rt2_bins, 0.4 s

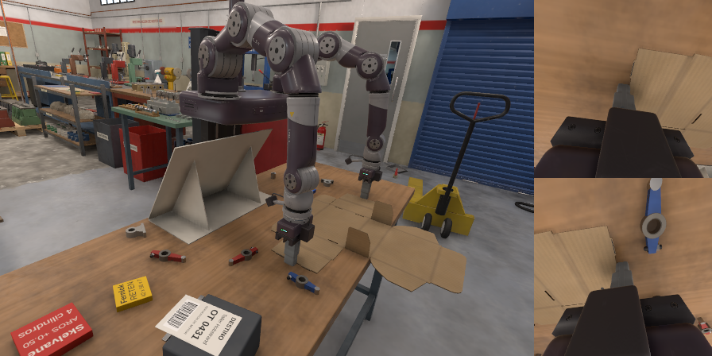R 413 -274 12, -1 0 -100, 0 -100 0, 0. L 415 283 12, 0 1 -100, -1 -100 -1, 0. Base. Camera 699 -810 463, -54 76 -36, 80 60 7

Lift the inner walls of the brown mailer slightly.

0 128 129 134 128 128 128 254 128 127 134 128 128 128 254 128 128 128
